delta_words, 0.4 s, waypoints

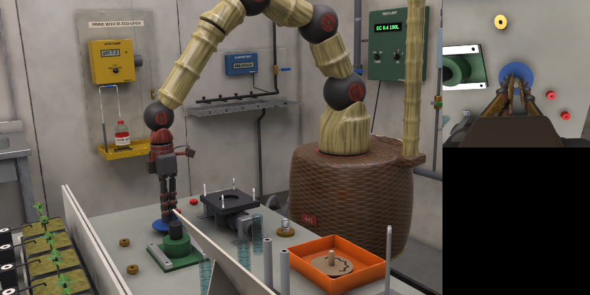R -175 460 1191, 1 100 0, -44 0 90, 11. Camera 513, -1 23 97, 100 5 0

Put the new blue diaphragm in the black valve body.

R right 13 up 119 away 1 tipaway 0 close 4
